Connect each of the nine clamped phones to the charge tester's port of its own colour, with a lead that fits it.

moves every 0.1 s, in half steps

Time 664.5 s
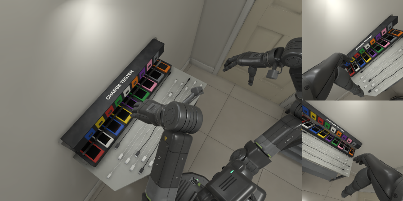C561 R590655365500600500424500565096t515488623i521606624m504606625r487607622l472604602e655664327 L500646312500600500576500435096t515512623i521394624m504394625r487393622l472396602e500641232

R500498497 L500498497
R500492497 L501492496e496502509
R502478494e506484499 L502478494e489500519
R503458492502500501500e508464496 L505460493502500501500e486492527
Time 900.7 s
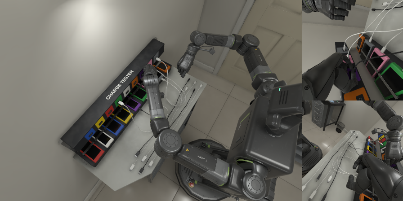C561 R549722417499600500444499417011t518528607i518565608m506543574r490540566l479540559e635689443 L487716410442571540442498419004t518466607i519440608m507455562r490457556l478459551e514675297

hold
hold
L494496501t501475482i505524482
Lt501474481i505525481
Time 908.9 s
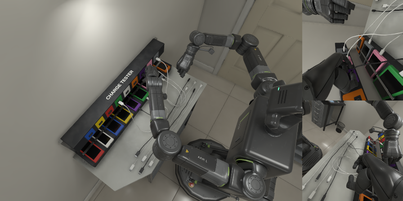C561 R548722417500600500444499417011t518528607i518565608m506543574r490540566l479540559e634689443 L490716408441571539444499417009t517470607i518436608m507456571r490459564l479460558e513672294

L539466467t500502500i500499500m500501503r500500502
L565482447t500499499
L578496433r500500501
L576502434i500501500
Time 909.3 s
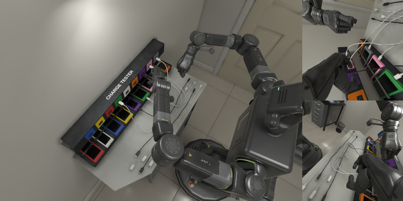C561 R549722417499600500444499417011t518528607i518565608m506543574r490540566l479540559e635689443 L500712400441571539444499417011t517472606i518434608m507457574r490460566l478461559e513661286

L562506446e502464465
L544504462
L523500479
L511500490
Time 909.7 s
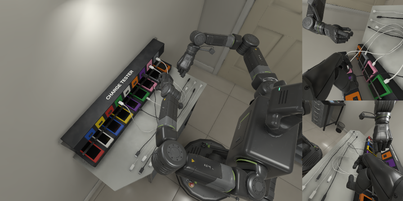C561 R549722417499600500444499417011t518528607i518565608m506543574r490540566l479540559e635689443 L509713393441571539444499417010t517471606i517435608m507457574r490460566l478461559e513656280

hold
hold
B499500499
B494501489
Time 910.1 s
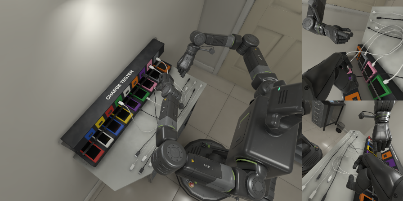C561 R549722417500600500444499417011t518528607i518565608m506543574r490540566l479540559e635689443 L509713393442571539444499417010t517471606i517435608m507457574r490460566l478461559e513656280

B484502472
B476503458
B475503458
B483502471
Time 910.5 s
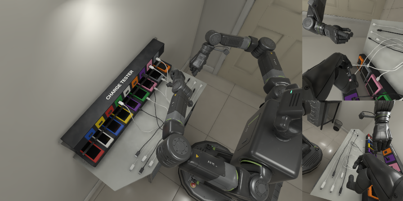C561 R570721418499600500435499424011t518528607i518565608m506543574r490540566l479540559e655689436 L528712398446571545435499424010t517471606i517435608m507457574r490460566l478461559e517656285

hold
hold
hold
hold
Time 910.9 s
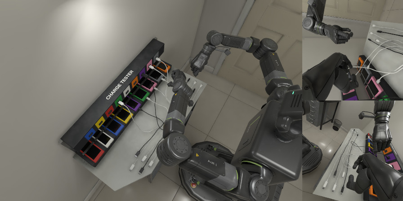C561 R569723419500600499435499424011t518528607i518565608m506543574r490540566l479540559e658689434 L526713399447571545435499424010t517471606i517435608m507457574r490460566l478461559e518656287

hold
hold
hold
hold
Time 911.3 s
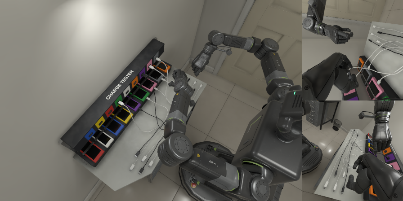C561 R570722418499600500435499424011t518528607i518565608m506543574r490540566l479540559e658689434 L528712399446571546435499424010t517471606i517435608m507457574r490460566l478461559e518656287

hold
hold
hold
R501500497500504500500t499502500i500497500 L497498485500494500500t500501500
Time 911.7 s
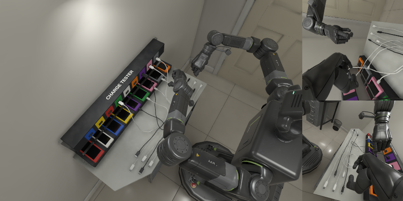C561 R570722419499600500435499424011t518528607i518565608m506543574r490540566l479540559e658689434 L527713399446571545435499424010t517471606i517435608m507457574r490460566l478461559e518656287

R500504500500510500500t499501499i500498499 L488502472500486500500
R497512502500518500500t500504498i501496498m500500499r500500499l500500499 L476506453500476500500
R496516505500524500500t500502500i500499500m499500500r499500500l500500501 L471508442500470500500
R494520506500528500500t500501500i500498500m500500499l500499500 L467508433501464502500
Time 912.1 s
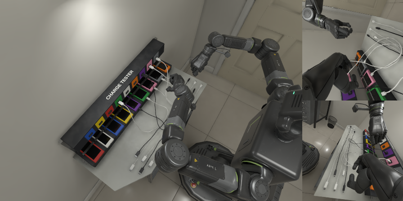C561 R569725420500600499426499433007t517531606i518562607m506543574r490540566l479539559e660690434 L523714390440571536448499415011t517472606i517435608m507457574r490460566l478461559e516658282

R496520508500532500500i500500501m500500501r500500501l500500501 L465510430501462502500
R494522509500534500500i500499500 L464510428500460500500
R494522509501534502500t501503499i501496499m500500499r500501498l500500499 L463512426500460500500e490506463
R494524509503534501500t500501500i500499500m500501500r500501500l501500500 L462512425500458500500e493504468
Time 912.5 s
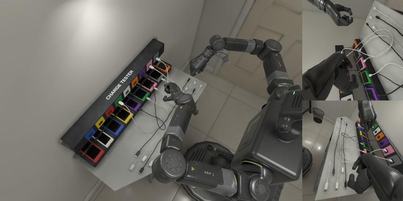C561 R568729422499600499413499450005t518532606i518560607m506543573r490540565l479539559e664690433 L515717376432571520471499404011t517472606i517435608m507457574r490460566l478461559e513661274

R494524509502534499500t500503499i500497499m500500499r500500499l500500499 L462512425500460500500e494506470
R493524507500534500500t500500501i499502501m500500501r500500501l500500501 L463512426500460500500e493506468
R493522507500534500500 L461512427500460500500e494504470
R496522508501534502500 L461512427500460500500e498500475
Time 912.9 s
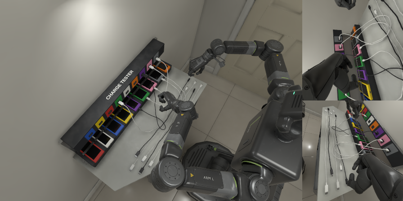C561 R566734424500600500404500471004t518533606i518561608m506543574r490540566l478539560e666691433 L508719362430571502497500400011t517472606i517435608m507457574r490460566l478461559e512662267

R496522508500532500500 L461512427498460501500e496506476
R494522509500532500500 L461510427498460501500e496508476
R494524509500534500500 L460510426500458500500e497508478
R493524507503534501500 L460512426500460500500e499504477
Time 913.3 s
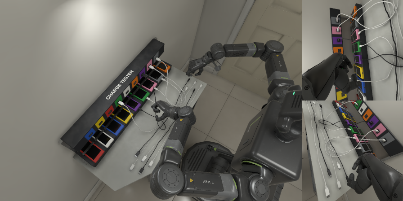C561 R566739426500600499401500489005t518533607i518562608m506543574r490540566l478539560e667692433 L501721350431571486520500402011t517472606i517435608m507457574r490460566l478461559e511663262

R494522506503534501500 L458512427500460500500
R493522507500534500500 L458512427498460501500
R494522509500534500500 L458512427500460500500
R494524509500534500500 L460518426500460500500
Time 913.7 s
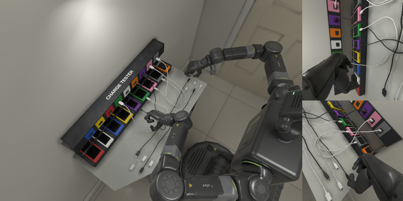C561 R564744428500600500401500514005t518533607i518562608m506543574r490540566l478539560e666693433 L493724334438571466548500412011t517472606i517435608m507457574r490460566l478461559e510665257

R496524508500534500500 L460526426500460500500e497514478
R496524508500534500500 L457538425498458501500e496518483
R494522509500534500500 L458546427499460503500e496524486
R494522509502532499500 L460562428500460500500e493534486
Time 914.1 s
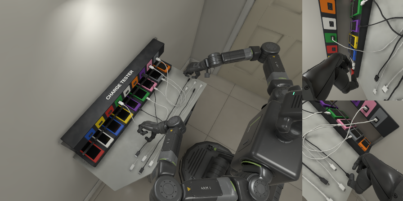C561 R563749430500600500407500536005t518533607i518562608m506543574r490540566l478539560e664695433 L485732320449571451569500427011t517472606i517435608m507457574r490460566l478461559e510669253

R494522509502532499500e479506502 L461572430500462500500e494540487
R496520508502530499500 L463580438500468500500e494544494
R494516506501526502500 L471574450499474503500
R498512504500520500500 L480560463501480502500
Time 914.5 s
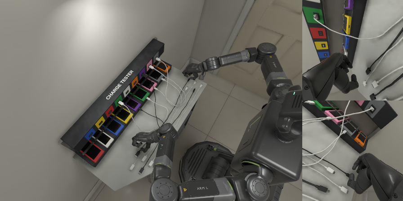C561 R562753432500600500415500553005t518533607i518562608m506543574r490540566l478539560e661696433 L479747308460571442582500443011t517472606i517435608m507457574r490460566l478461559e509676251

R499508503500514500500 L489544473500486500500
L494522484
L498508494500498500500
hold
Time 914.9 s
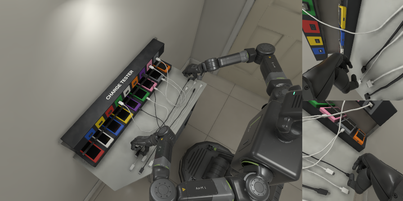C561 R562754432500600500417500556005t518533607i518562608m506543574r490540566l478539560e660697433 L478751306463571440585500447011t517472606i517435608m507457574r490460566l478461559e508680251

hold
L502498499
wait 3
L502498499
hold
hold
Le499510496
Le500534486
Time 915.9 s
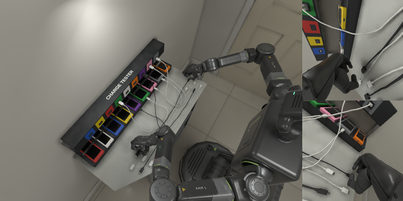C561 R562754432500600500417500556005t518533607i518562608m506543574r490540566l478539560e660697433 L478751306463571440585500447011t517472606i517435608m507457574r490460566l478461559e508680251

Le502556477
Le503564476
L501500497e506566477
Le508564480
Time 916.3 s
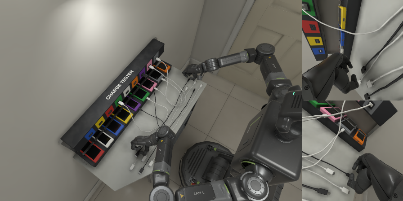C561 R562754432500600500417500556005t518533607i518562608m506543574r490540566l478539560e660697433 L478751306463571440585500447011t517472606i517435608m507457574r490460566l478461559e509691247

R502498499 L502498499e511562483
Le512562485
Le514564488
Le516562492
